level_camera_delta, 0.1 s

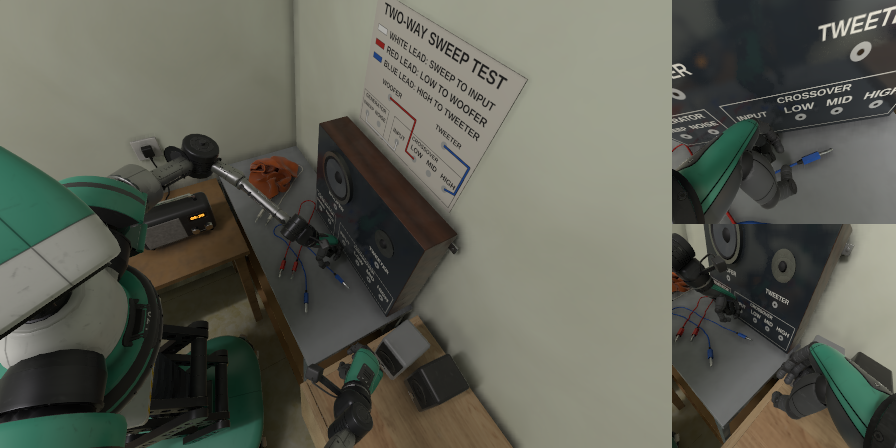R 93 789 194, -21 92 32, 66 -11 74, 19, tips 15 30 124, 21 64 125, 4 64 125, -12 65 122, -28 67 109. L 57 890 518, 17 93 -33, -70 -12 -70, 9, tips 17 -30 106, 18 -65 108, 6 -43 74, -9 -40 66, -22 -39 59. Base. Camera 948, 7 79 61, 100 -8 0

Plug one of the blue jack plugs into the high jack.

R500500500t500499500i500500500m500499500r500501500l500500500 L501503499501501499500t500500500i500500500m500500500r500500500l500500500
